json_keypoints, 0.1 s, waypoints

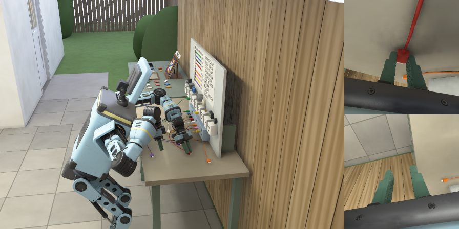R 320 -378 254, 21 0 -98, -1 100 0, 30. L 539 -57 21, 27 -53 -81, 89 45 1, 19. Base. Camera 145 -1975 1160, 13 90 -41, 99 -15 0
{"right": {"points": [294.7, -378.6, 371.5, 320.2, -403.0, 254.2, 319.8, -353.3, 254.3]}, "left": {"points": [506.6, 5.9, 117.9, 556.3, -48.8, 21.4, 521.7, -66.0, 21.0]}, "base": [0.0, 0.0, 0.000]}

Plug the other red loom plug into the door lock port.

{"right": {"points": [295.1, -378.2, 371.1, 320.5, -402.6, 253.8, 320.1, -352.9, 253.9]}, "left": {"points": [496.4, 26.4, 191.6, 546.7, -23.5, 94.2, 530.6, -35.4, 94.0]}, "base": [-0.6, 0.5, 0.001]}
